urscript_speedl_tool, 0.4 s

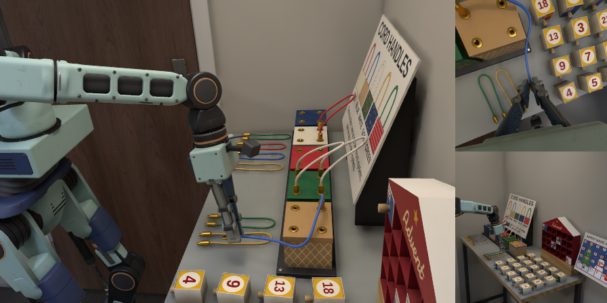R -40 505 650, 13 97 -20, -26 -16 -95, 10. Base. Camera 584, -5 45 89, 99 11 0

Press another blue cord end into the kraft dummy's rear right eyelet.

speedl(in_tool([0.055, 0.018, -0.158, -0.56, 0.81, 0.31]), a=5)
rq_move(255)
set_base([0.000, 0.000, 0.000])
